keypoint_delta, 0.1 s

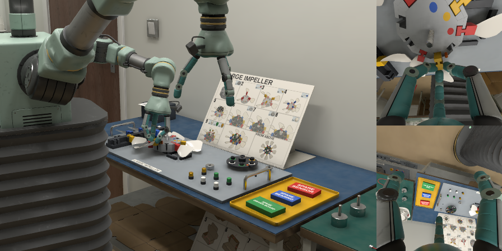R 57 242 1143, 0 100 0, -45 0 89, 142, tips 0 -82 147, 71 41 147, -71 41 147. L -121 511 1646, -16 97 -16, 92 9 -38, 7, tips 0 16 146, 9 -6 145, -7 -3 143. Base. Camera 584, 0 27 96, 100 0 0

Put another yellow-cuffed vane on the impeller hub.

R500500500500500500500500500 L500513500494499503507500498t501481490i488518487m499504501
